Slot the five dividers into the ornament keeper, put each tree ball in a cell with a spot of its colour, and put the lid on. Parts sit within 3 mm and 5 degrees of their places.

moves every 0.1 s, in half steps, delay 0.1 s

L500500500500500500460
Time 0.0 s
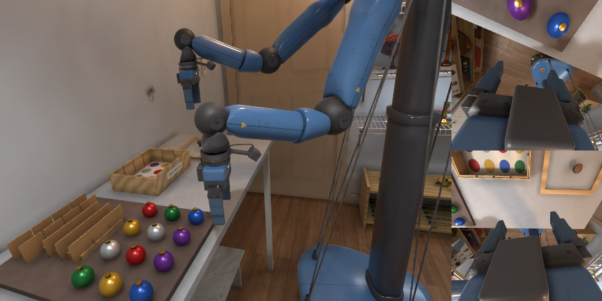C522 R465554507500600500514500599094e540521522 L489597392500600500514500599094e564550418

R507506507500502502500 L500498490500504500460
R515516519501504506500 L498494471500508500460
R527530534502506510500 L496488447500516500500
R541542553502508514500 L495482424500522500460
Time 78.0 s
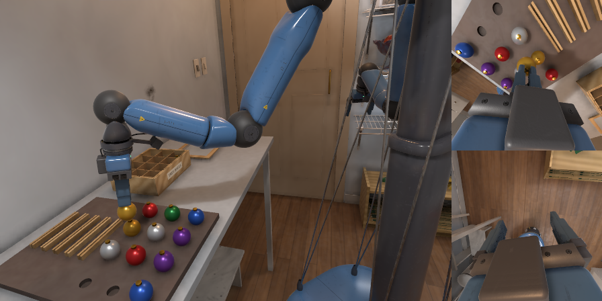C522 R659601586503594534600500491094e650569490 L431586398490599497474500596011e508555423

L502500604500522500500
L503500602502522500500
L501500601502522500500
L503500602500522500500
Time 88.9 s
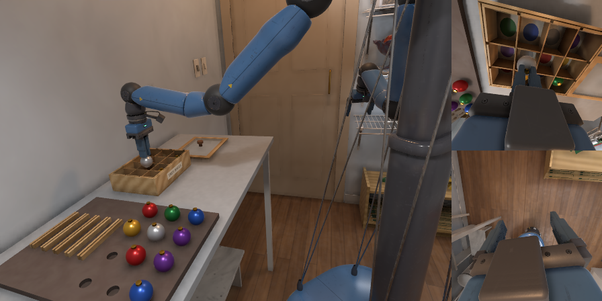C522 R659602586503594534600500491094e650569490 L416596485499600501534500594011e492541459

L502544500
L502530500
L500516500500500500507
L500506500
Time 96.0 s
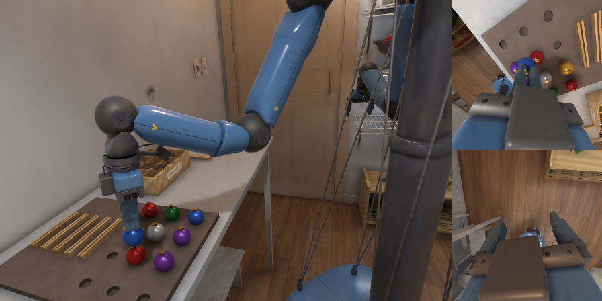C522 R659602587503594534600500491094e650569490 L442586371491599494450501587011e512554411

L479500600500524500500
L479500600500522500500
L479500598502522500500
L481500600502524500500
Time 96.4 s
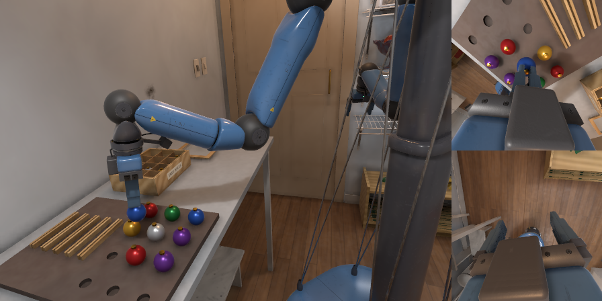C522 R659601586503594534600500491094e650569490 L436586396490599496469501595011e512557423

L485500601500524500500
L487498601500524500500
L489500601502524498500
L489500601502522498500
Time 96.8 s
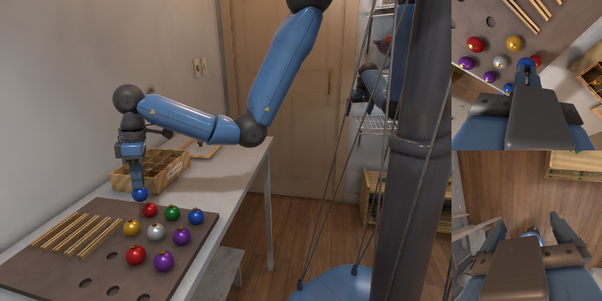C522 R659602586503594534600500491094e650569490 L432586418490599498487501599011e511558431

L491500602500522500500
L494500602500524500500
L499498601502524500500
L503498602502522500500
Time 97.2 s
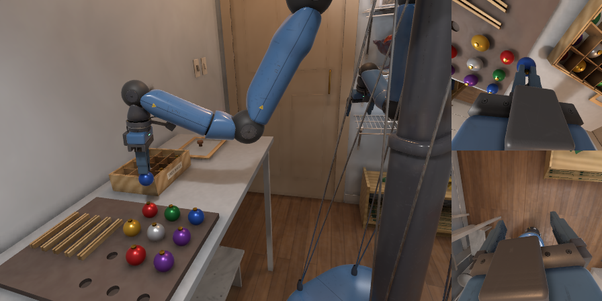C522 R659601586503594534600500491094e650569490 L431586438490599499502501600011e511558437

L507498602502522500500
L509500600500522500500
L511500601500522500500
L513498601502522500500
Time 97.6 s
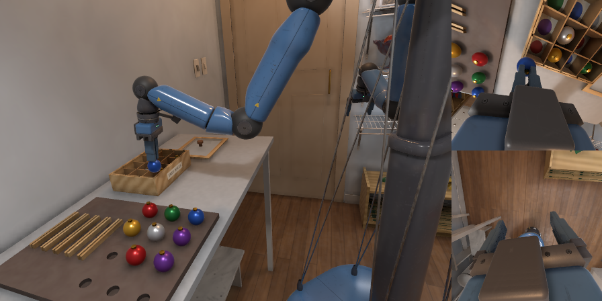C522 R659601586503594534600500491094e650569490 L432586461490599501519501598011e511558445

L513498601502524500500
L513500599500524500500
L512500595500520500500
L511500585502518500500
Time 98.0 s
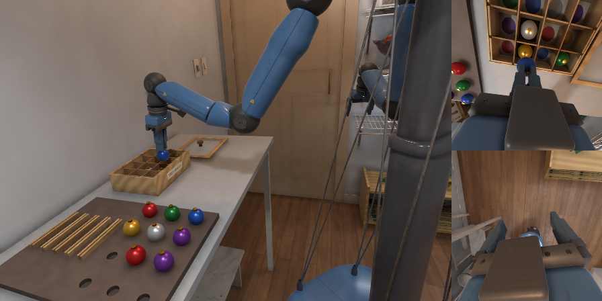C522 R659602586503594534600500491094e650569490 L435586486490599503538501593011e510555455

L509506560502514500500
L505512533500508500500
L502510512
L500502502
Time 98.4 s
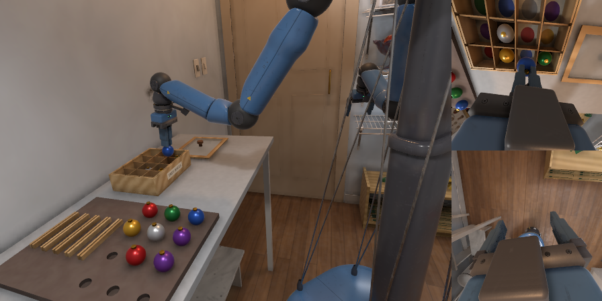C522 R659602587503594534600500491094e650569490 L436588495490599504544501590011e510554459

hold
hold
L498516498502500500500
L498534498
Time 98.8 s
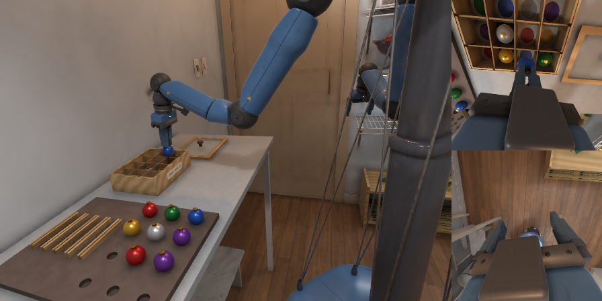C522 R659601586503594534600500491094e650569490 L436588495490599504544500590011e509554459

L498548498
L498554498
L500552498
L500544500
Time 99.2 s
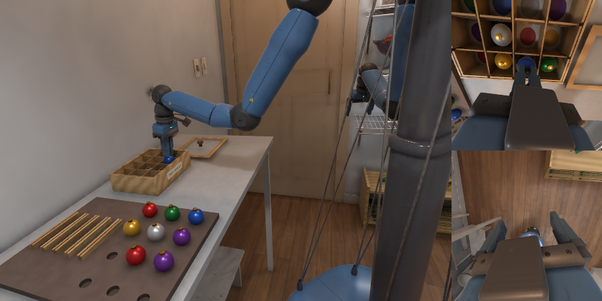C522 R659601586503594534600500491094e650569490 L435600494490599505544500590011e512556457

L500530500
L500518500502500500507
hold
hold
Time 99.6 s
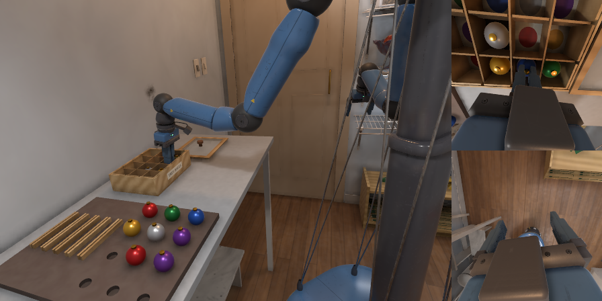C522 R659602587503594534600500491094e650569490 L435605495491599505544499590011e512556457

hold
hold
hold
L500480500
L501460496
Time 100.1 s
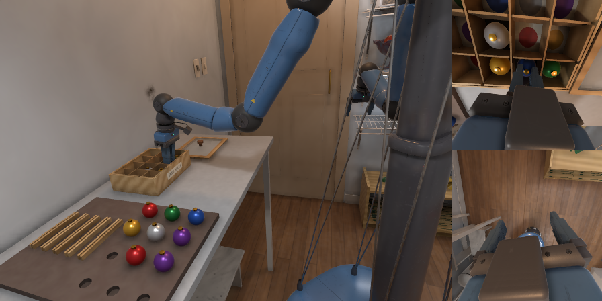C522 R659602586503594534600500491094e650569490 L435604495490599506544499590018e512556457

L498446475500494500500
L496444449498488500508
L492464418498482500500
L489490399500478500500
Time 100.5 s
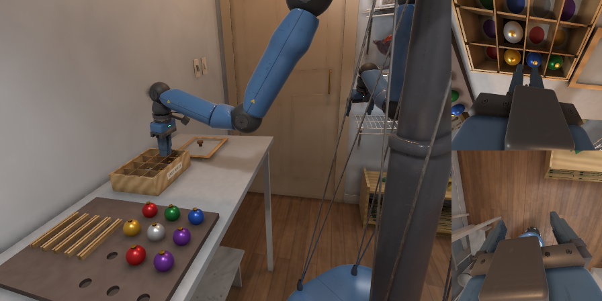C522 R659602587503594534600500491094e650569490 L434593484490599504536500593018e512557454

L490502391500476500500
L491502389500476500500
L490502391498476498500
L488502393498474498500
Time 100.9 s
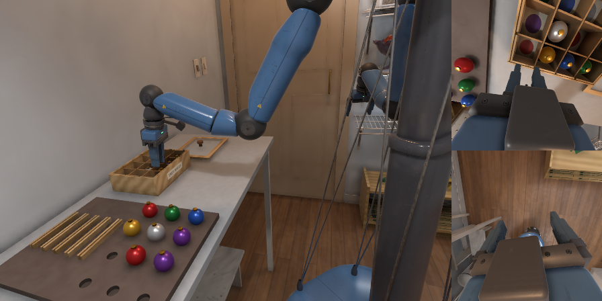C522 R659601586503594534600500491094e650569490 L433593462489599503521499598026e514559446

L488502391498474500500
L490504391498476500500
L490502391500476500500
L488502393500476500500
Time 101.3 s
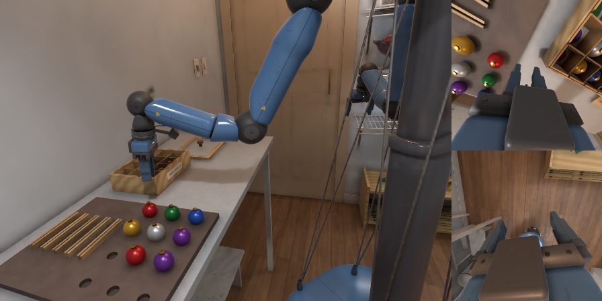C522 R659602586503594534600500491094e650569490 L430594435490599500499499600026e513559436

L488502391498476500500
L490500391498476500500
L491502398500476500500
L490502407500478500500
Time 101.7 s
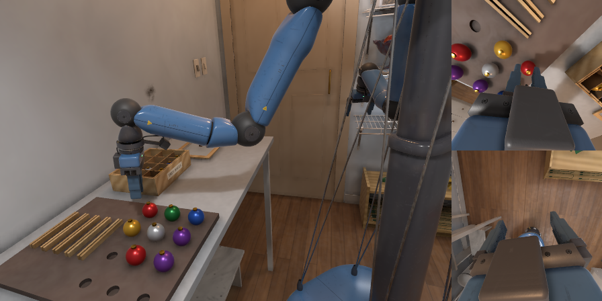C522 R659601586503594534600500491094e650569490 L429595414490600499483500599026e511558430

L492508432498484500500
L496514461498490500500
L498510484
L501502496
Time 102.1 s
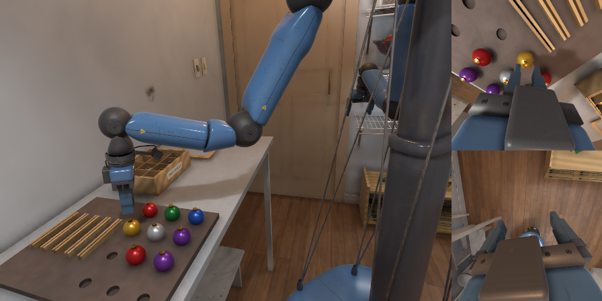C522 R659601586503594534600500491094e650569490 L427597401491600498473500596026e508555424

hold
hold
L500510500500500502500
L498522498
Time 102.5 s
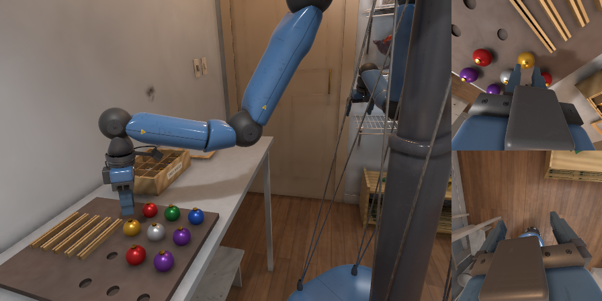C522 R659602587503594534600500491094e650569490 L427597401490600497473500596026e508555424

L498530498
L498530498500500502500
L498524500
L500514500
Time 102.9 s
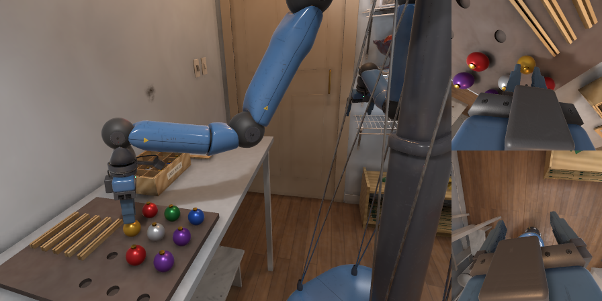C522 R659601586503594534600500491094e650569490 L427604401489599497473500596026e509556424

L500506500
hold
hold
L500498500500500500483
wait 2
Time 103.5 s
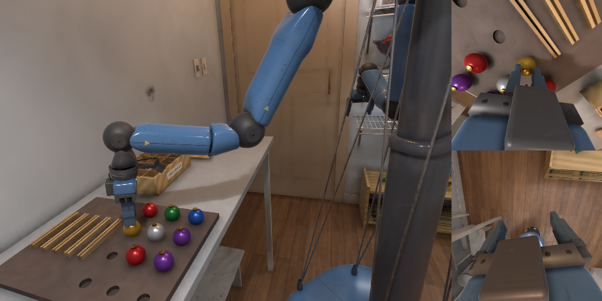C522 R659601586503594534600500491094e650569490 L427605401489599497473500596026e510556425

hold
hold
hold
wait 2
L500484500
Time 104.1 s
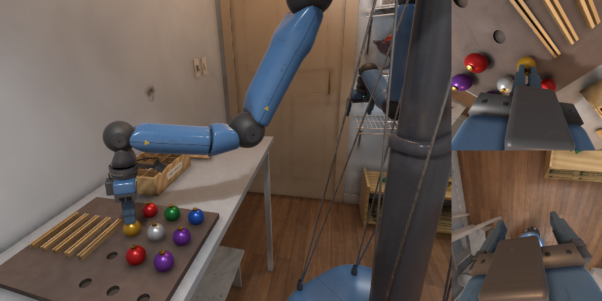C522 R659602586503594534600500491094e650569490 L427605401489599497473500596011e510556425

L500464500
L499436504
L500422512500504500500
L502432543500510500500
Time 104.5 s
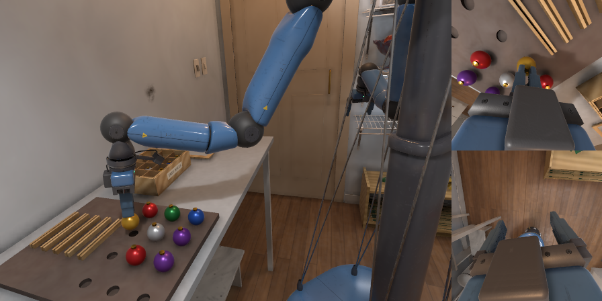C522 R659601586503594534600500491094e650569490 L427597401489599497473500596011e508556424

L501452573500516498500
L502476593500518498500
L501492601500520500500
L503500602500522500500
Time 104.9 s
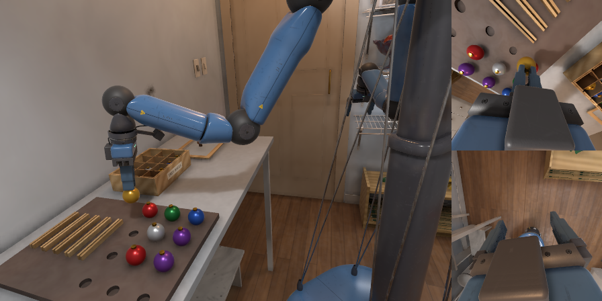C522 R659601586503594534600500491094e650569490 L427586418489599498485500599011e508556431

L501500599500522500500
L501500601500520500500
L501500601502520500500
L501500601502522498500
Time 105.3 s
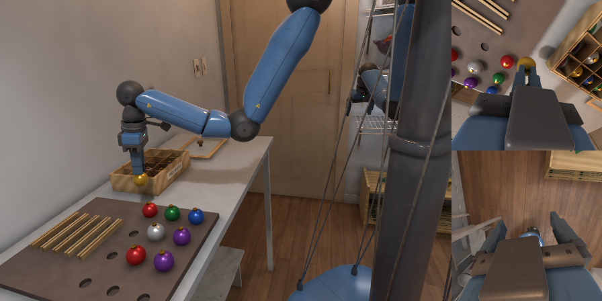C522 R659601586503594534600500491094e650569490 L427586438489599499499501600011e508556438

L501500601500522498500
L503500602500522500500
L503498600502520500500
L503498600502520500500
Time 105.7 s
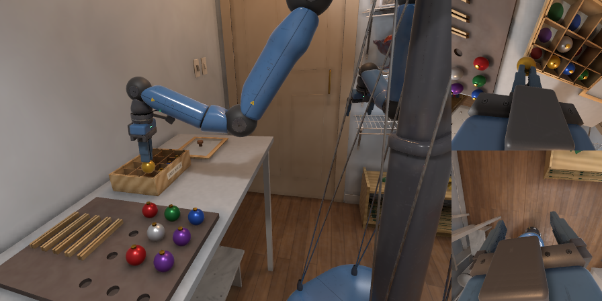C522 R659601586503594534600500491094e650569490 L427586461489599501516501599011e507555446

L501498601500522500500
L501500601500522500500
L501500601502522500500
L503500602502520500500
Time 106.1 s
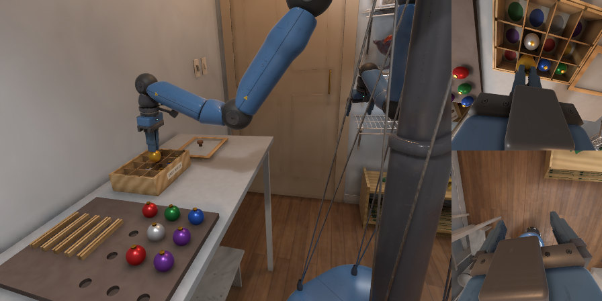C522 R659601586503594534600500491094e650569490 L427586486490599503534500594011e503551458

L501498599500520500500
L502498595500520500500
L501500585502518500500
L501506559502514500500
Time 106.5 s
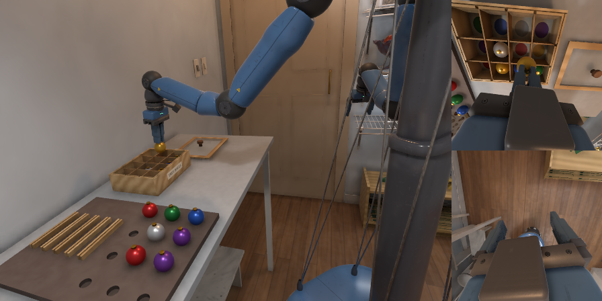C522 R659602587503594534600500491094e650569490 L427586508491599505548500588011e500544468

L501512533500508500500
L500508514
hold
hold
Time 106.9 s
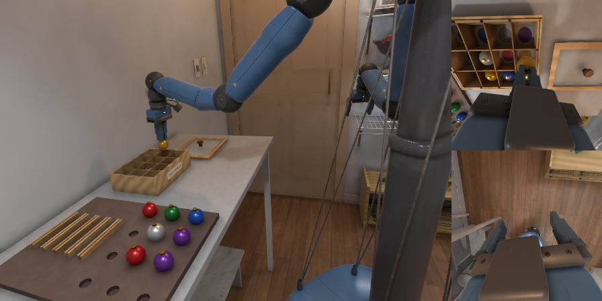C522 R659602587503594534600500491094e650569490 L427588514491599505552500585011e499543470

hold
L501516496502500502500
L499534494504500503500
L499548494
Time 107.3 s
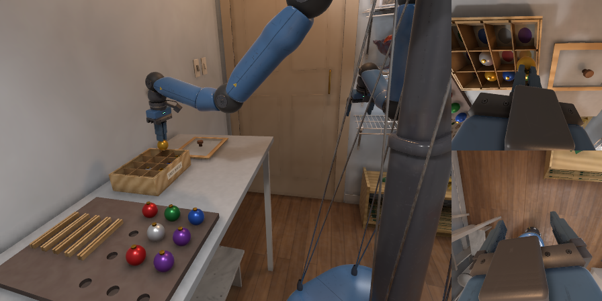C522 R659602586503594534600500491094e650569490 L427589514490599506552500585011e500543470

L501554496
L500552498
L500544500
L500530500
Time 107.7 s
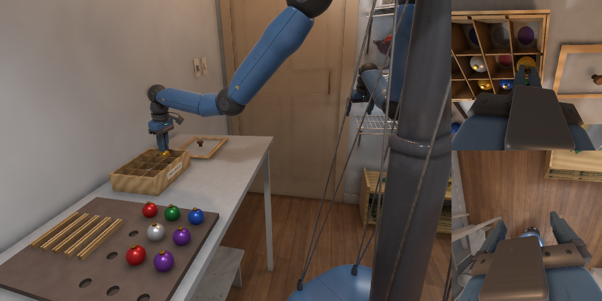C522 R659601586503594534600500491094e650569490 L427602513490599507552500585011e501545469

L502518500500500502507
hold
hold
hold
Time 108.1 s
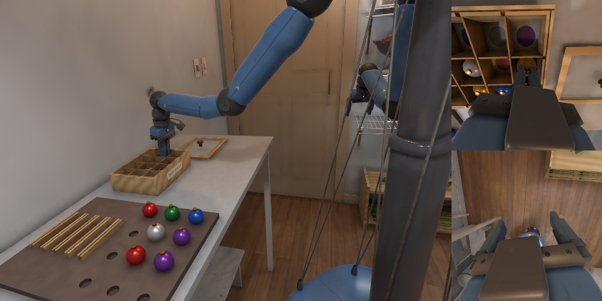C522 R659602586503594534600500491094e650569490 L427605513489599506552500585011e502546468

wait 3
L500500500
hold
hold
L500480500
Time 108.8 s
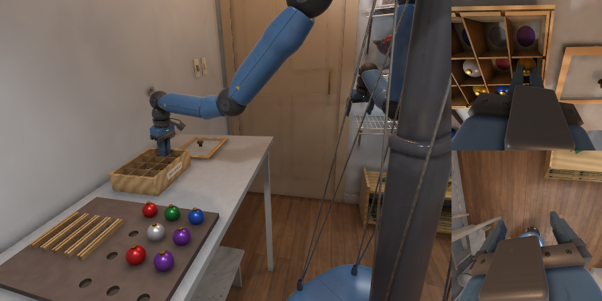C522 R659602586503594534600500491094e650569490 L427605513489599506552500585018e502546468

L501460496
L502446476500496500500
L504444450500490498508
L506462422500482498500
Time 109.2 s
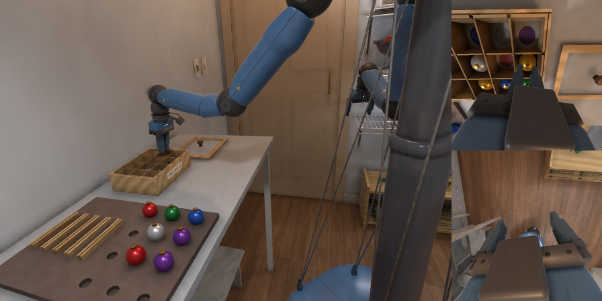C522 R659602587503594534600500491094e650569490 L427596510489599506550500586018e503548466

L507488402498478500500
L506502394498478500500
L506504392500476498500
L508502392500476498500
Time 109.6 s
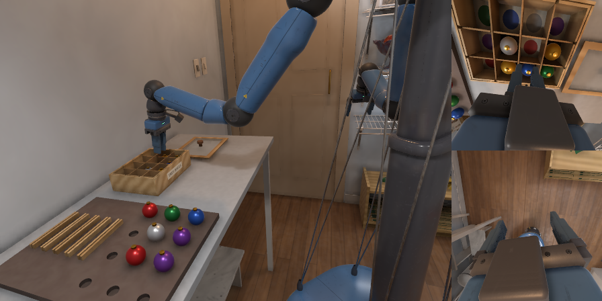C522 R659601586503594534600500491094e650569490 L428593491489599505538500593026e507553458

L508502392498478500500
L508502394498478500500
L508502394498476500500
L506502394500476500500
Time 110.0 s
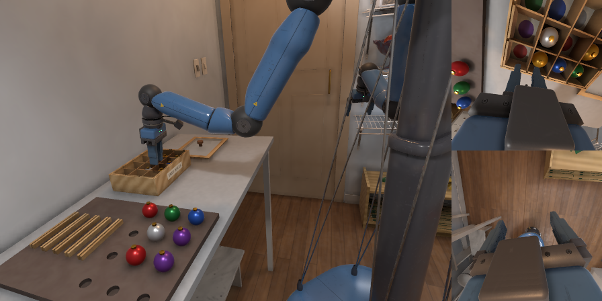C522 R659602586503594534600500491094e650569490 L431594465489599502518500598026e513559446

L506502392500478498500
L506500394498478498500
L508500394498476500500
L508502394498476500500
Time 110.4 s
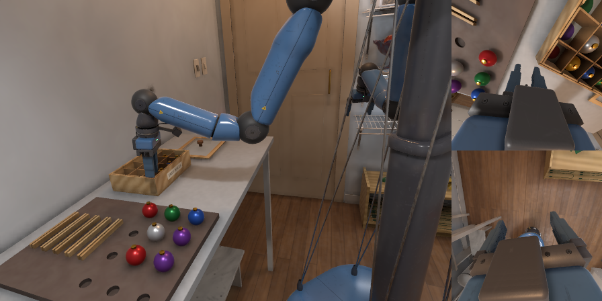C522 R659601586503594534600500491094e650569490 L433594441489599500501500600026e515560437

L508502394500478500500
L506500394500478500500
L506500394498476500500
L506502392498476500500
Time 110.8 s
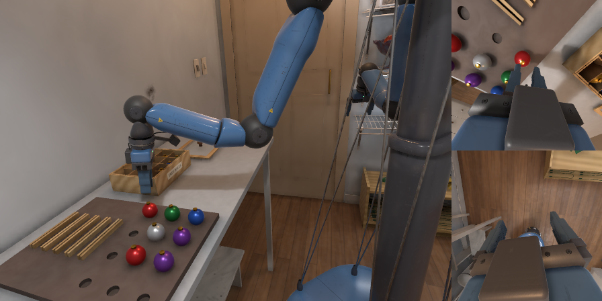C522 R659602586503594534600500491094e650569490 L434594420489599499485499599026e516560432

L508502394500478500500
L508500394500478498500
L508500394498476498500
L506500398498478500500
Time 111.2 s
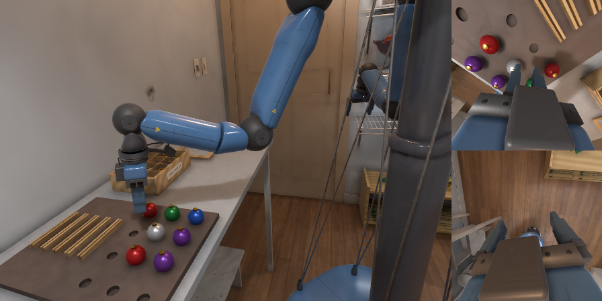C522 R659602586503594534600500491094e650569490 L437595393491600497466500594026e514558421

L506502408500480500500
L504508434500486500500
L503514464498492500500
L502510486
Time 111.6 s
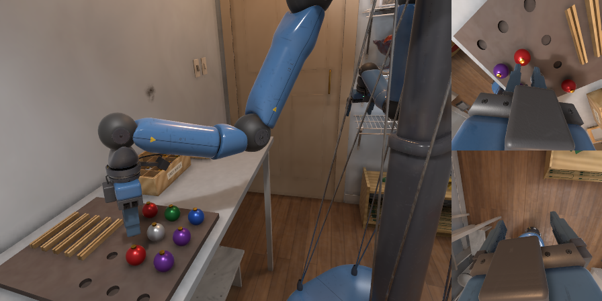C522 R659601586503594534600500491094e650569490 L438596377491600496454499589026e512556415

hold
hold
hold
L498510498
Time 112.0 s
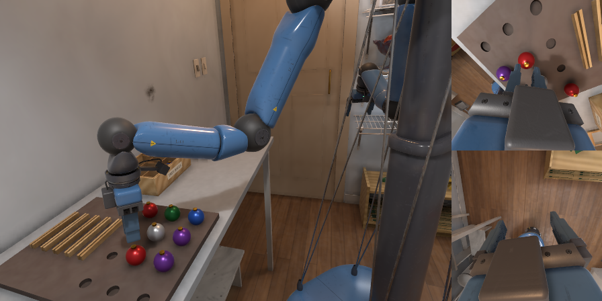C522 R659602587503594534600500491094e650569490 L438597375491600495453500588026e512556415

L496522497500500502500
L496528497
L498530498
L500524500
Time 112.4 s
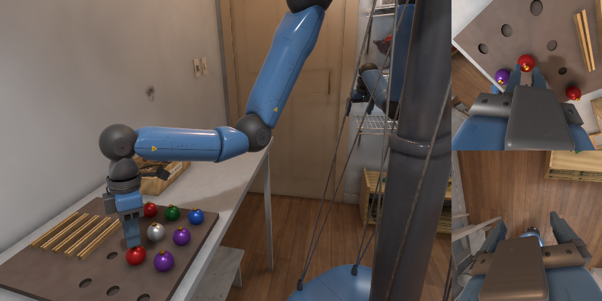C522 R659601586503594534600500491094e650569490 L438602374491599495453500588026e513556415

L500516500
hold
hold
L500500500500500500483
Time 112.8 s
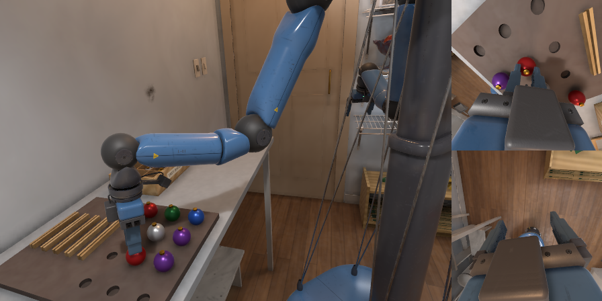C522 R659601586503594534600500491094e650569490 L438605374491599495453500588026e513556415

L500500500
hold
hold
hold
hold
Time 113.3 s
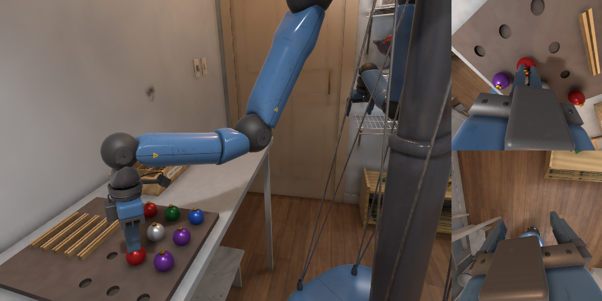C522 R659602586503594534600500491094e650569490 L438605374491599495453500588011e513556415

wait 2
L500484500
L500462500
L499436504
L500420516500502500500
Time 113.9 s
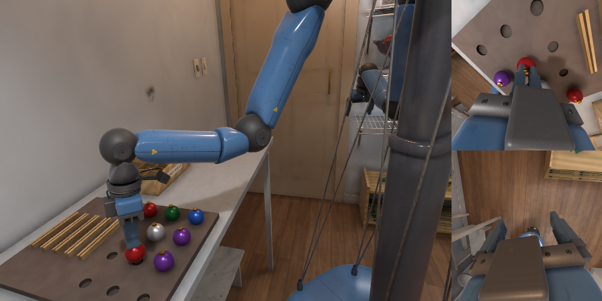C522 R659601586503594534600500491094e650569490 L437601374491599495453500588011e512556415

L495430546500510500500
L491454575500518500500
L490478594500522500500
L489494601500522498500
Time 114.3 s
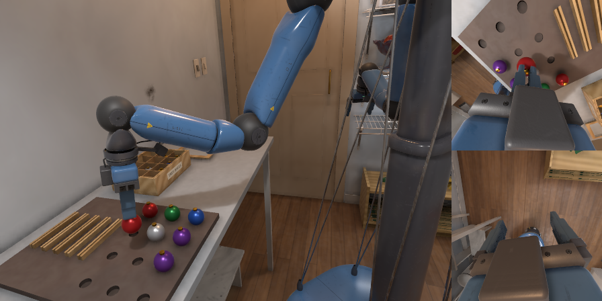C522 R659601586503594534600500491094e650569490 L436586386490599495462500592011e511556420

L488500603500522498500
L488500603502522500500
L489500601502524500500
L489500601500524500500
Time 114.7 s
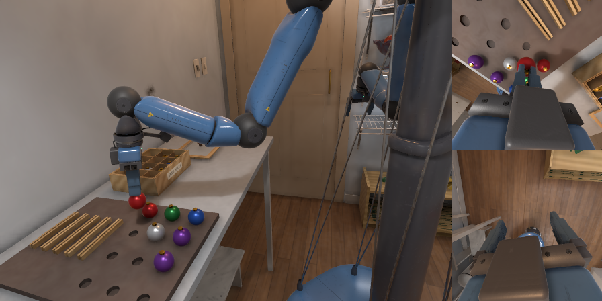C522 R659602586503594534600500491094e650569490 L433586410490599497478500598011e511558429

L489500601500522500500
L489500601502522500500
L488500603502524500500
L488498603500524498500
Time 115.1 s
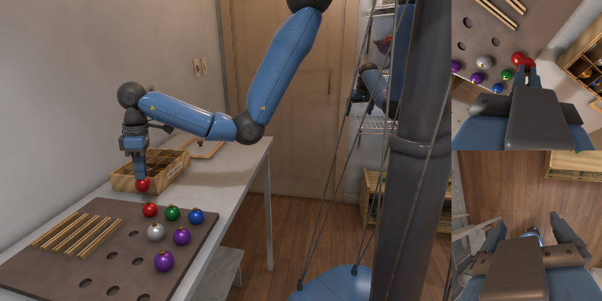C522 R659602586503594534600500491094e650569490 L430586432489599499496500600011e510558437

L489498601500524498500
L489500599502522500500
L489500597502522500500
L491500588500520500500
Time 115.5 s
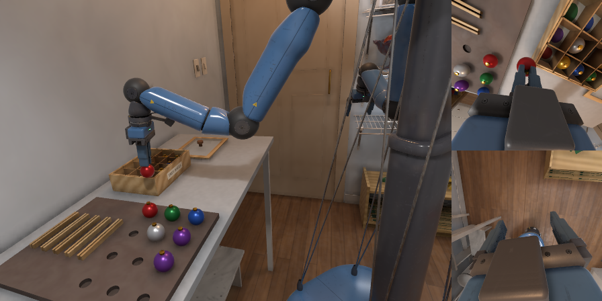C522 R659602586503594534600500491094e650569490 L427586455490600501514500599011e507555445

L493506562500514500500
L495512534502508500500
L498510514
hold
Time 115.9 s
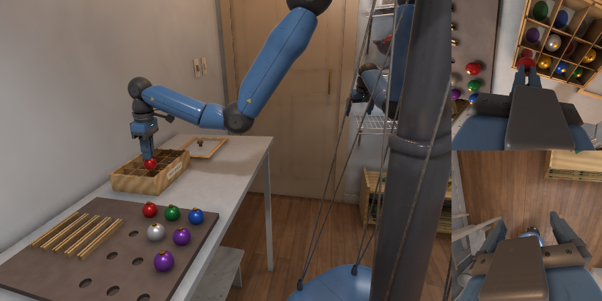C522 R659602587503594534600500491094e650569490 L425588467490600502523500597011e505554448

hold
hold
L500514498500500502500
L499532496
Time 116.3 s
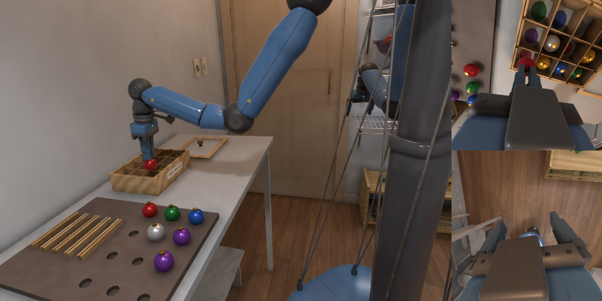C522 R659601586503594534600500491094e650569490 L425588467490600502523500597011e505554448

L499548496502500502500
L498554498
L500552498
L500544500
